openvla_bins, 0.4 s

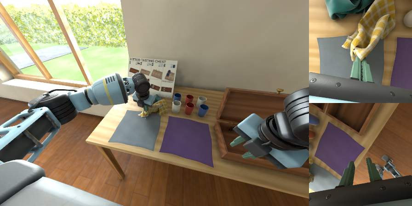R 270 143 321, 7 60 80, 51 67 -54, 30. L -52 34 626, 5 58 81, 91 31 -27, 2. Base. Head 14 40. Camera 539, 0 -76 -64

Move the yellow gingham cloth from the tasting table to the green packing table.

128 128 128 128 128 128 70 129 109 109 128 128 128 1 128 128 128 128 128
